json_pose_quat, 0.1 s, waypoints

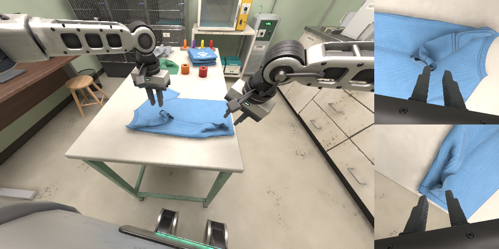R 434 -74 935, 22 18 -96, 44 86 26, 30. L 464 203 934, 0 0 -100, 6 100 0, 22. Base. Head 11 49. Camera 117 15 1235, 65 13 -75, 20 -98 0
{"right": {"position": [0.434, -0.074, 0.935], "rotation": [0.087, 0.242, 0.960, 0.115], "gripper": 0.030}, "left": {"position": [0.464, 0.203, 0.934], "rotation": [0.002, -0.029, -1.000, 0.000], "gripper": 0.022}, "base": [0.000, 0.000, 0.000], "head": [0.200, 0.849]}

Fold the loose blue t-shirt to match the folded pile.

{"right": {"position": [0.431, -0.075, 0.934], "rotation": [0.101, 0.300, 0.939, 0.137], "gripper": 0.029}, "left": {"position": [0.464, 0.202, 0.933], "rotation": [0.002, -0.042, -0.999, 0.000], "gripper": 0.021}, "base": [-0.001, 0.000, 0.000]}
